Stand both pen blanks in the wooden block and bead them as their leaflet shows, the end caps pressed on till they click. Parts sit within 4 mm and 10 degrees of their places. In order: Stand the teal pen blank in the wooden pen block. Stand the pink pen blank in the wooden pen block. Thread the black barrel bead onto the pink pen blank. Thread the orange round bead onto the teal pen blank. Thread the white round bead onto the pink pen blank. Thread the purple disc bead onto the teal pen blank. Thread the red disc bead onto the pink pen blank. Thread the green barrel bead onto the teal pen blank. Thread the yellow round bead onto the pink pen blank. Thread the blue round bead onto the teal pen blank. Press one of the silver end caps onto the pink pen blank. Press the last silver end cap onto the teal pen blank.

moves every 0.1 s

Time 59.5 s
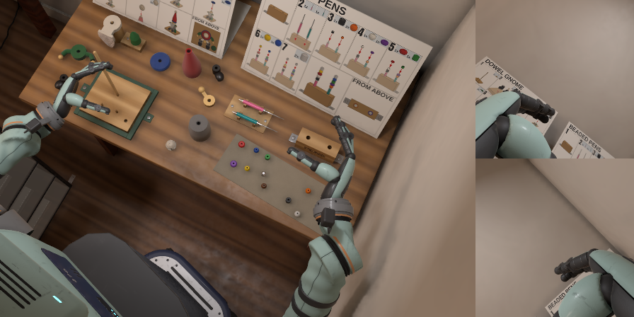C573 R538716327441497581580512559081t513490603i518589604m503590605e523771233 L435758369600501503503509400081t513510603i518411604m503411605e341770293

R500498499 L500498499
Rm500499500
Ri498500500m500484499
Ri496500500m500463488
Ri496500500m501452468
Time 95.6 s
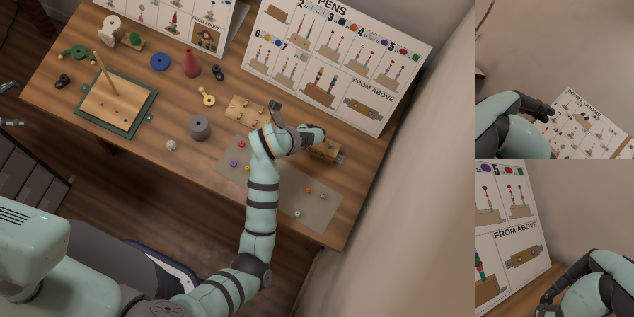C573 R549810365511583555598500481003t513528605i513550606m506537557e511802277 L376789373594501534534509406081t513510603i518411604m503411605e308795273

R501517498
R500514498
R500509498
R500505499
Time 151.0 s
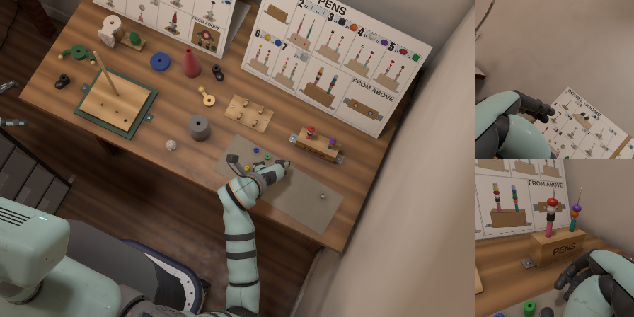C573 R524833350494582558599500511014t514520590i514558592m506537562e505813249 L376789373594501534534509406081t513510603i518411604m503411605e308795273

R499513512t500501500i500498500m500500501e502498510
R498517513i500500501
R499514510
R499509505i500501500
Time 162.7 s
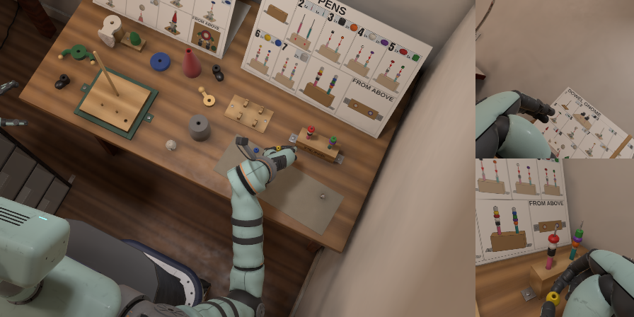C573 R531819356496583556600500507004t515526590i516548591m505537556e506811260 L376789373594501534534509406081t513510603i518411604m503411605e308795273

R523479508500520500500
R523479508500520500500t501504499
R523480507500519499500
R522481507500519499500
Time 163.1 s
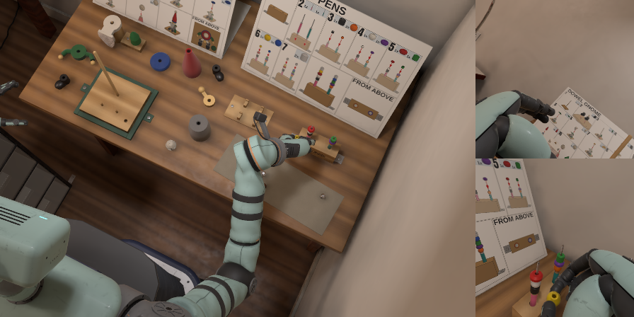C573 R542810360512583555598501478003t515527590i516549591m505537555e502808275 L376789373594501534534509406081t513510603i518411604m503411605e308795273

R518483506500516499500
R513488504500511499500
R508493502500506499500e503492510
R503496500500503500500t500503499i500497500
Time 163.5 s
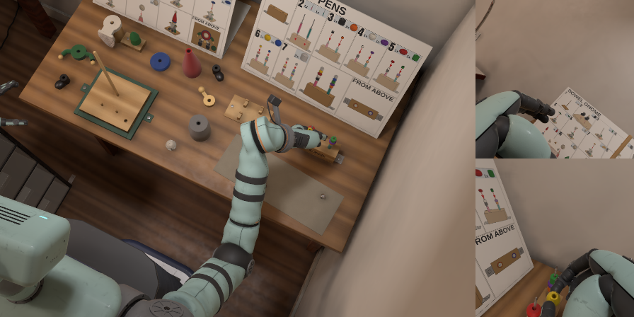C573 R548806362521583551592500462004t515527590i516549591m505537555e501803283 L376789373594501534534509406081t513510603i518411604m503411605e308795273

Rm500500501
hold
Rm500500502
R501499502i501497498
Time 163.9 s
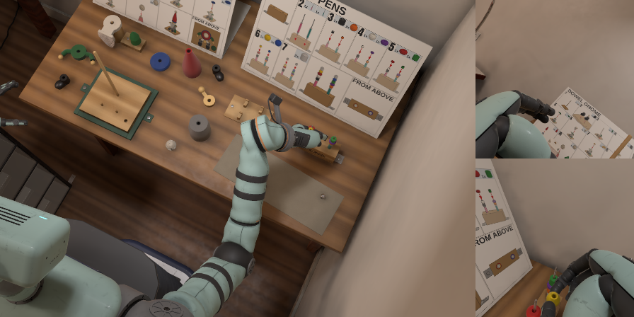C573 R548805362522583551592500461004t515527590i515549593m505537556e501803284 L376789373594501534534509406081t513510603i518411604m503411605e308795273

R503499506
R504500508
R504501508
R503500505
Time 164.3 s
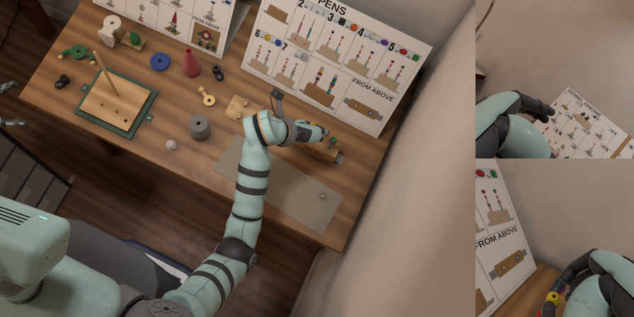C573 R550806366522583551592500461004t515526590i516549592m505537557e502801286 L376789373594501534534509406081t513510603i518411604m503411605e308795273

R501501501
R500502499
R500503499
R500504499
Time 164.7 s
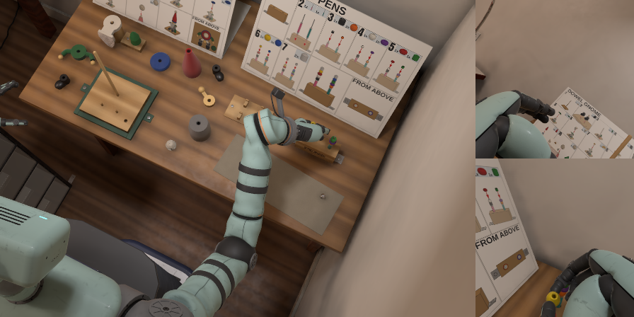C573 R550807366522583551592500461004t515526590i516549592m505537557e503801286 L376789373594501534534509406081t513510603i518411604m503411605e308795273

R500506499
R500506499
R500506499
R500505499
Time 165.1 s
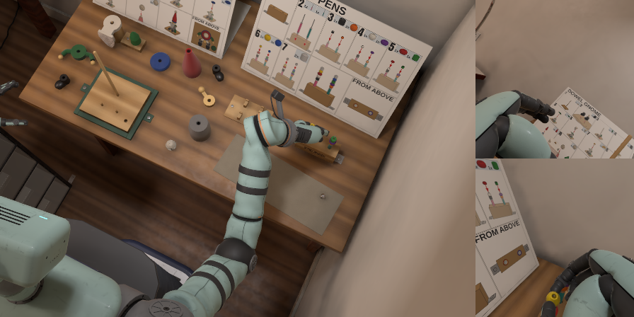C573 R550811366522583551592500461004t515526590i516549592m505537557e502802285 L376789373594501534534509406081t513510603i518411604m503411605e308795273

R500503499
R500501499
hold
hold
hold
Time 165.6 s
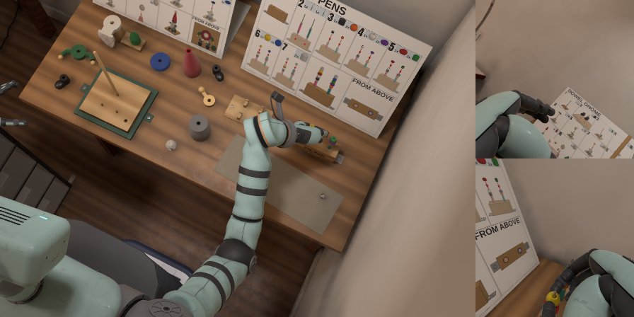C573 R550812366522583551592500461004t515526590i516549592m505537557e502802285 L376789373594501534534509406081t513510603i518411604m503411605e308795273

Rt501502499i500498499
Rt500501500i500499500
Rt500499500i500501500
Rt500499500i500501500
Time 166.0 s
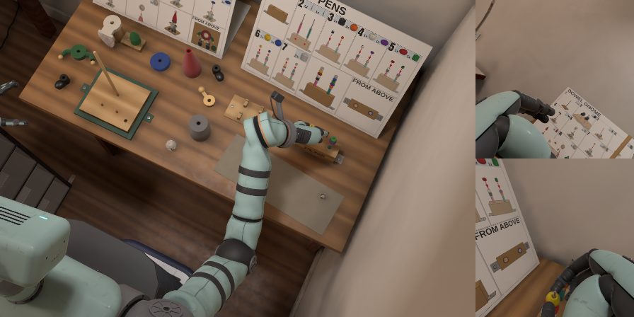C573 R550812366522583551592500461005t515526591i516550593m505537557e502802285 L376789373594501534534509406081t513510603i518411604m503411605e308795273

Rt500498500i500502500
Rt500497500i500503500
Rt499494501i499507500m500500501
Rt499496500i499507499m500500503
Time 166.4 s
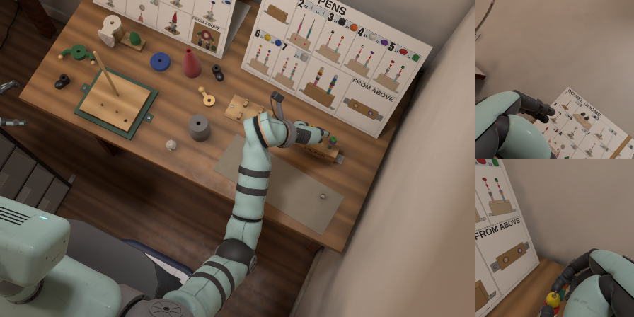C573 R550812366522583551592500461012t514521591i515555593m505537557e502802285 L376789373594501534534509406081t513510603i518411604m503411605e308795273

Rt500498500m500500504
Rm500500504
R500499498
R498498493
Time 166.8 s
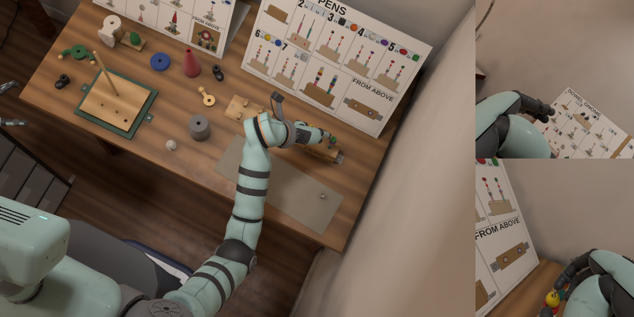C573 R550812366522583551592500461014t514520591i515558592m505537562e502802285 L376789373594501534534509406081t513510603i518411604m503411605e308795273

R494498487m500500501e499507490
R488501483500498500500
R482505482500495500500
R473513486501491500500
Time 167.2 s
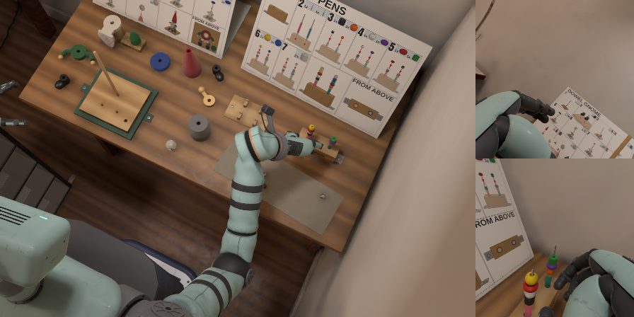C573 R543814359519583553594500466014t514520591i515558592m505537562e500807278 L376789373594501534534509406081t513510603i518411604m503411605e308795273

R466522491501487500500
R462526493501485500500e497514469
R462526493501484500500
R463525494501485500500
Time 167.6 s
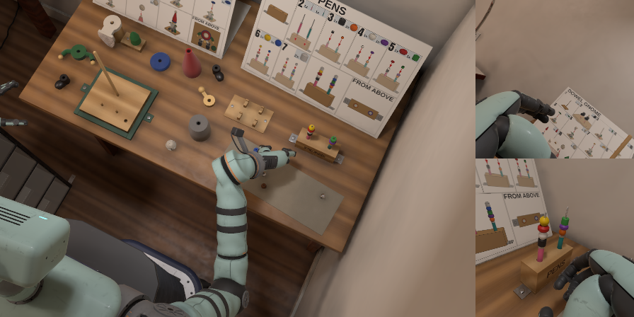C573 R526825356508582557599499488014t514520591i515558592m505537562e498813265 L376789373594501534534509406081t513510603i518411604m503411605e308795273

R466523494501486500500
R475517495500490501500
R485510497500494501500
R493504499
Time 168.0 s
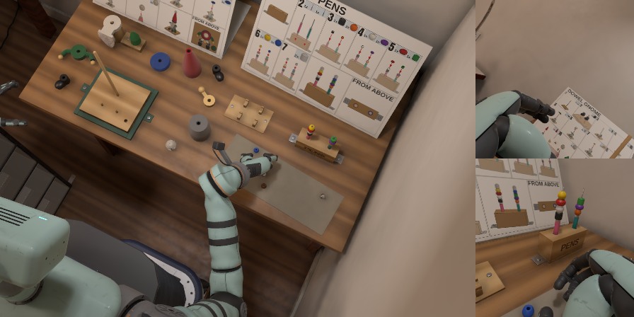C573 R517832355500582558600500500014t514520591i515558592m505537562e497816257 L376789373594501534534509406081t513510603i518411604m503411605e308795273

hold
R500499499500499500500
hold
hold
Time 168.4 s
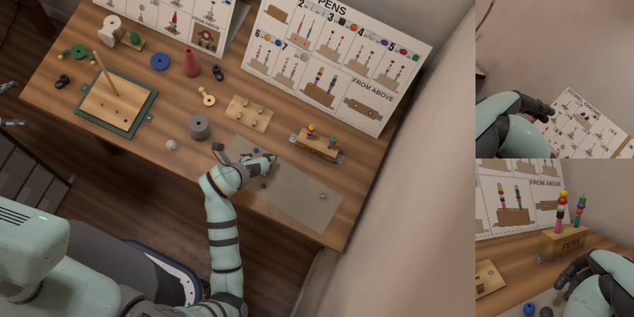C573 R516832355500582558600500501014t514520591i515558592m505537562e497816257 L376789373594501534534509406081t513510603i518411604m503411605e308795273

R500502503e504498502
R500507507
R500512511
R500516513
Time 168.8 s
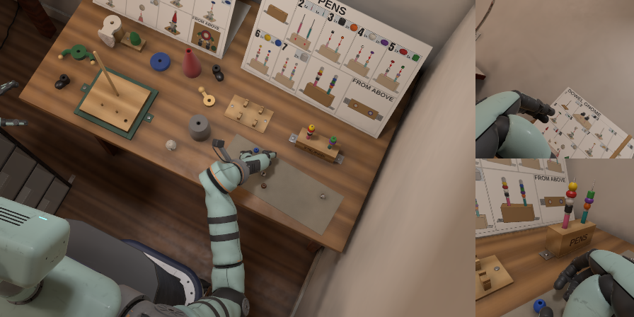C573 R516837359500582558600500501014t514520591i515558592m505537562e498815259 L376789373594501534534509406081t513510603i518411604m503411605e308795273

R500514509
R500509505
R500504501
hold
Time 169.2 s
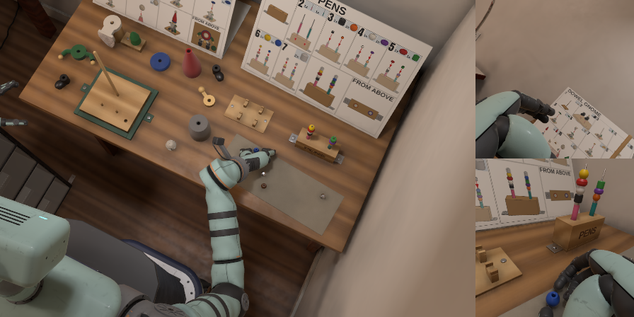C573 R516841361500582558600500501014t514520591i515558592m505537562e498814261 L376789373594501534534509406081t513510603i518411604m503411605e308795273

hold
hold
Rt500505500i500495500
hold
Ri500495500
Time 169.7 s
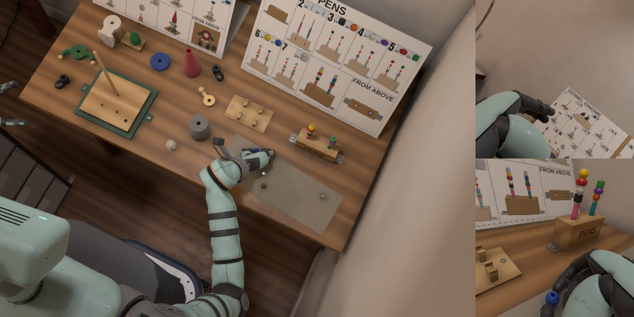C573 R516841361500582558600500501009t515524591i515554592m505537562e498814261 L376789373594501534534509406081t513510603i518411604m503411605e308795273

Ri501495500
Rt500502500i501495500
Ri501495500
Rt500499500i500499500
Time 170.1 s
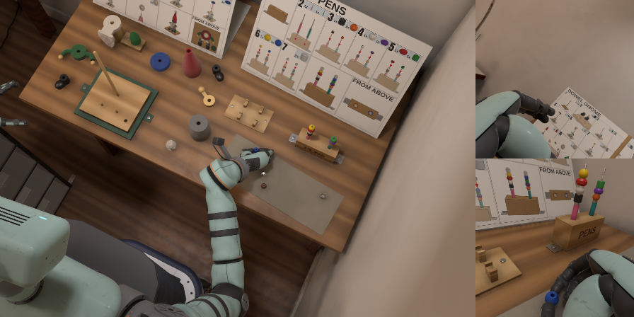C573 R516841361500582558600500501005t515526591i515550592m505537562e498814261 L376789373594501534534509406081t513510603i518411604m503411605e308795273

Rt500500498i500498498m500500499
Rt500502498i500497498m500500497
Rt500503498
R500495499t500504499i500497499m500500497
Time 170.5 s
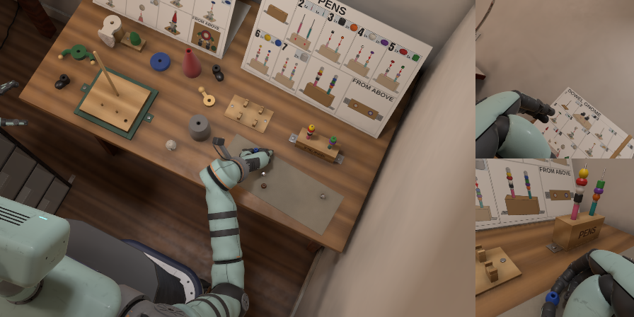C573 R516841361500582558600500501005t515526590i515549591m505537560e498814261 L376789373594501534534509406081t513510603i518411604m503411605e308795273

R500488499m500500497
R506480499501501500500e504498502
R517473497500503500500t501504499i501497499m500500497e507496504
R528470495500505500500i501496499e509495505
